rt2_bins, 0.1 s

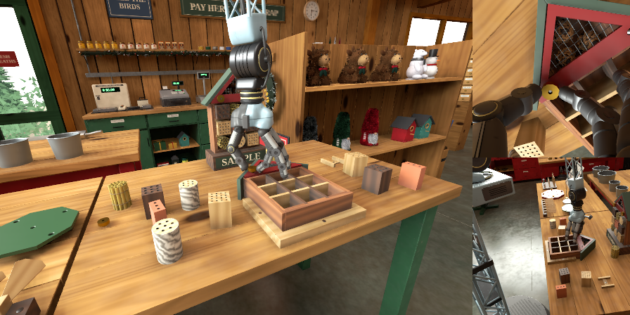R 578 -120 94, 0 0 -100, -96 -27 0, 23, tips 0 -26 175, 30 95 176, 0 21 178, -30 95 176. Base. Camera 272 388 325, 55 -77 -33, -82 -57 -5

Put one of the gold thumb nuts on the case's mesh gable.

0 128 128 129 128 128 133 215 128 127 128 128 128 128 128 128 128 128 128 128 128 128 128
